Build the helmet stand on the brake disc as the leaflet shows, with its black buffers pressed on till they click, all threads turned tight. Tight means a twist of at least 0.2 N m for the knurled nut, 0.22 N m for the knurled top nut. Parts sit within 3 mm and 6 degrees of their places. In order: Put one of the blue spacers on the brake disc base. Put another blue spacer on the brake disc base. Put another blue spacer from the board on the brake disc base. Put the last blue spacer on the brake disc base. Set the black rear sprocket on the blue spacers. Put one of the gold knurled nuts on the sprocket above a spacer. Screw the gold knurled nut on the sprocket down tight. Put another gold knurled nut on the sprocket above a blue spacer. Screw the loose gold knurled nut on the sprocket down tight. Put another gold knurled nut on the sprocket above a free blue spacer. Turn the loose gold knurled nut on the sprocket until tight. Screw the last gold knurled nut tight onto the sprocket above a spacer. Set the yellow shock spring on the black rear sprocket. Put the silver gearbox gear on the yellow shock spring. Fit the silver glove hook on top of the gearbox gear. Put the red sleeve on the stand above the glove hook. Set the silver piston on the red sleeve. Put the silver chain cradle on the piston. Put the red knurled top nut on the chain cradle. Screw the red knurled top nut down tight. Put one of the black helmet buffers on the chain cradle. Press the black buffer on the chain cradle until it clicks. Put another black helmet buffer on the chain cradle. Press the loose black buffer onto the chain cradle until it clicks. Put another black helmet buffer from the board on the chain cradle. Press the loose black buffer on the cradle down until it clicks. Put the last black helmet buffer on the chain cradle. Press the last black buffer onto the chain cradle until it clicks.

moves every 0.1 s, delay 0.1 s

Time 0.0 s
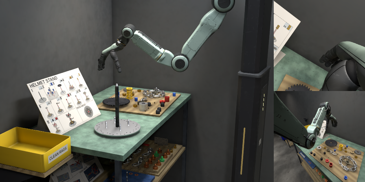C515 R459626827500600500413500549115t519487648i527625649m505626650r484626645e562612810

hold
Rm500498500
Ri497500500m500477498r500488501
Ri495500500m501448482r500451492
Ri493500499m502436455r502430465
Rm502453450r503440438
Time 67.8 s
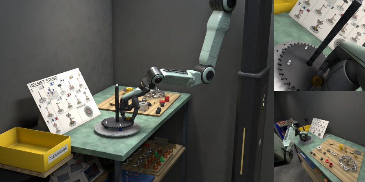C515 R489670741494600493404497529014t520532649i520580650m508550586r487548579e593625788

R500500500499491500500t500505499i501493499
R500500499499508500500t501514497i502486496m500500497r500500497
R501501499500523500500t502518495i503482494r500500496
R501501499500531500500m500500496
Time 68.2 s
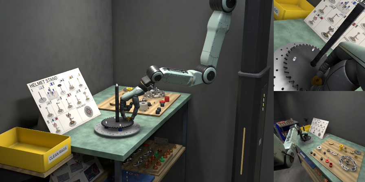C515 R489670741495600492401496516009t519536648i521576650m508552588r487548579e595625790

R501501499500534500500m500500496r500500496
R501500499500536500500t503515496i502485495m500500496
R501500499500539499500t503514497i502486496m500500496r500500497
R500500499501540499500t503513497m500500496r500501497
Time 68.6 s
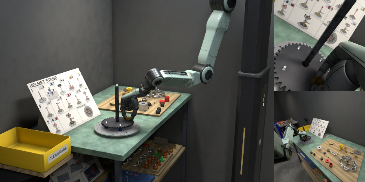C515 R489670740491599495420496561008t518537648i521575650m508552583r487548574e588622781

R500500499501540499500t503512497i502487497m500500496r500501497
R501500499501539499500t503511497i501489497m500500496r500501497
R501500499500536499500t503509498i501491498m500501497r500501497
R500500500500533499500t503506498i501493498
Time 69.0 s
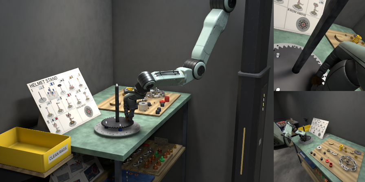C515 R489670740490599501468496595008t519537648i521576650m508552578r487549570e574612768

R500500500500529499500t502504499i501495499m500501499r500502499
R500500500500524499500t502504499m500500501r500501500
R500500499500522499500t502506499i501494499r500500501
R500500499500520499500
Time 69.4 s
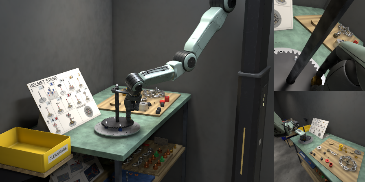C515 R489670740491600505511496599010t519536648i521576650m508554576r487551568e561599759

R500500500500514499500t500502500i500498500m500500499r500500499
R500500501500506500500t500499500i500500499r500500499
R500500501500495500500t500499500i500501500
R501500501500485500500t500499500
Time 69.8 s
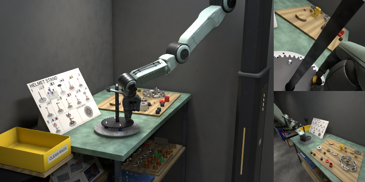C515 R489670740493600507532496595011t519535649i521576651m508553576r487551568e553589755

R501500501500481500500t500499500i500501500
R500500501500479500500t500498500i500502500
R500500500500474500500
R501501500500470500500
